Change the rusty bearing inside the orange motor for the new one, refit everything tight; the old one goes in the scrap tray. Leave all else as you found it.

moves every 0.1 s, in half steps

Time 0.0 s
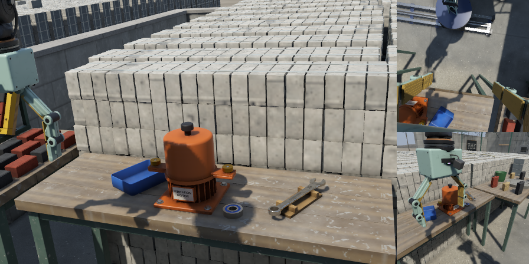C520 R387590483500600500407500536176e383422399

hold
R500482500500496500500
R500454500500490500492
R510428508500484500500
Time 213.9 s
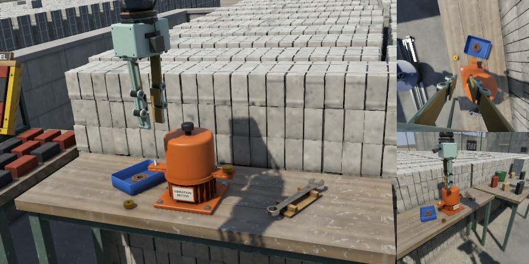C520 R456584519501600500563499578039e422447419

R402538502498482502500
R412552500498482502503
R431574502500480502500
R451588502500480502504
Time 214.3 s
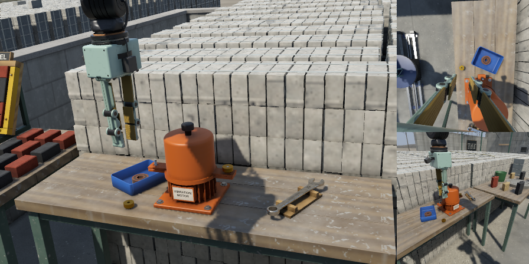C520 R439597519501600500551499586043e412448422

R471600500501482504500
R488604500501482504500
R498606498500482502500
R500604500500482502500
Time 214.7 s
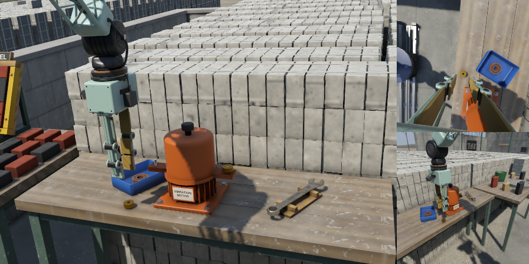C520 R436619519500600499539501592043e413458431

R502590500502484500500
R502570500502488500500
R500540500
R500518500502498500500
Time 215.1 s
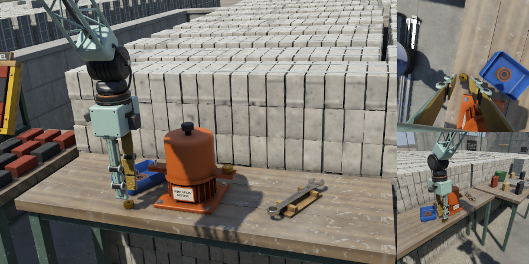C520 R437632519500600499532501595043e414467436

hold
hold
hold
hold
R500520500
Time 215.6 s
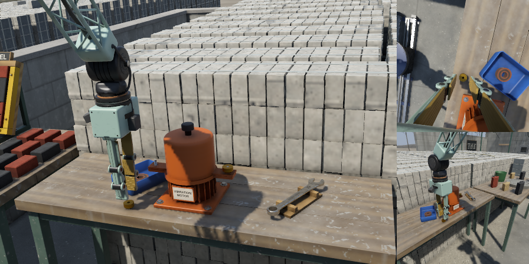C520 R436632519500600500532500595043e414467436

R502542500
R502552502
R500540500
R500522500
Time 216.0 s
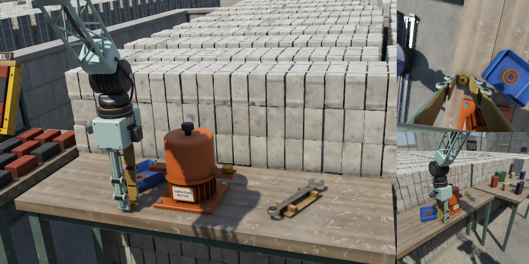C520 R437641519500600499532501595043e415472440

R500508500
hold
R500500500500500500460
R500500500500500500460
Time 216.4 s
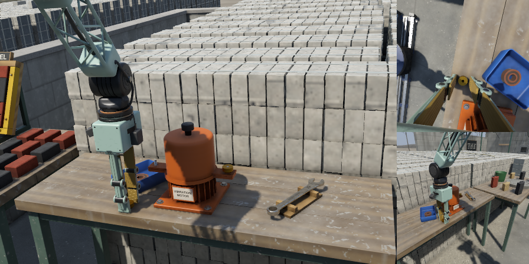C520 R437642519500600500532500595043e415473440

R500500500500500500460
R500500500500500500467
R500500500
hold
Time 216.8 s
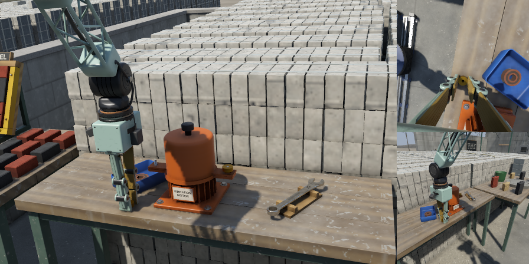C520 R437642519500600500532500595028e415473440

hold
hold
R500474500500490500500
R500446502500480500500
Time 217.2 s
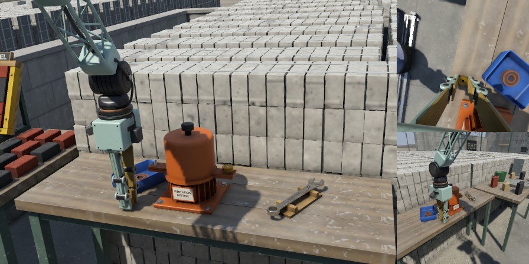C520 R437639519500600500527500596028e415472439

R503426504500472500500
R508430507500468500500
R513432512498464500500
R518434517498462500500
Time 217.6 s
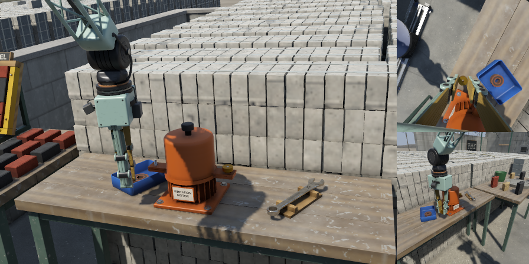C520 R439623521500600500502500600028e414463434

R523438524498462500500
R528442527500464500500
R533446532500464500500
R538452535500464500500
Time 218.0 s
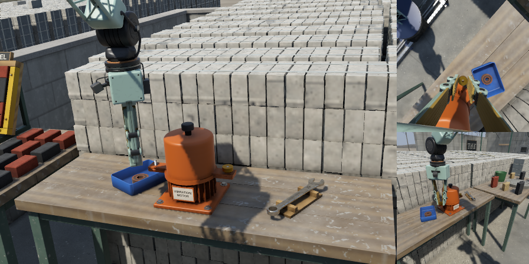C520 R445611527500600500475500597028e417462432

R541460538500464500500
R544470542502464500500
R544492542502462500500
R538518537502464500500
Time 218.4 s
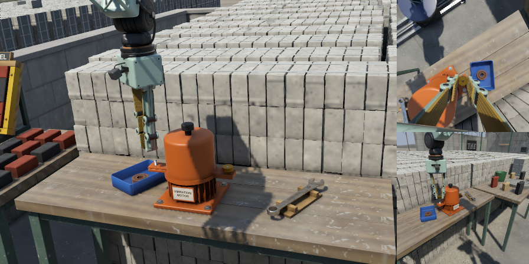C520 R454606536499600499449500586028e421468435

R525540523502472500500
R510544508502480498500
R502532502504488497500
R500516500502494498500
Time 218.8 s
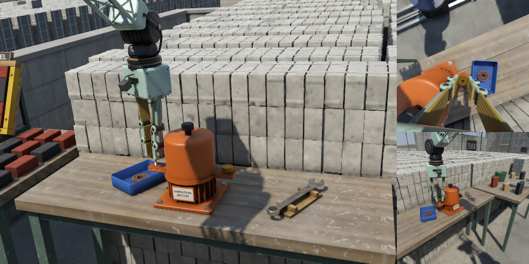C520 R456614538500600500438500578028e424475439

R500504500
hold
hold
hold
R500504500
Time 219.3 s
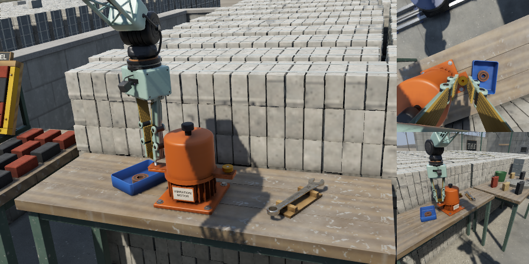C520 R456614538500600500437500578028e423475439

R500508502
R500512502
R500514500
R500516500
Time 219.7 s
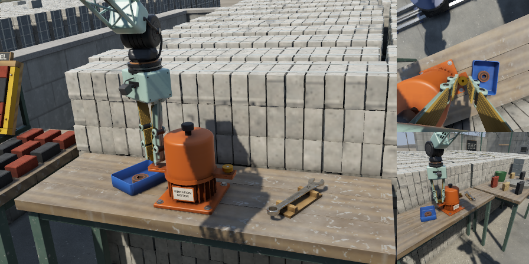C520 R456617538500600499438501578028e424476439

R500516500502506500500
R500510500500534500500
R500504498500564500500
R500504498500578500500
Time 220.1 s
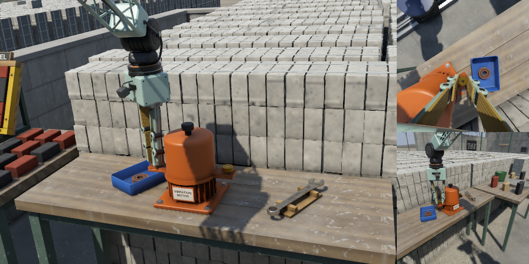C520 R456618538500600500458500591028e424477440

R500504498500582500500
R500504500500582500500
R500504500500582500500
R500504500500574500500
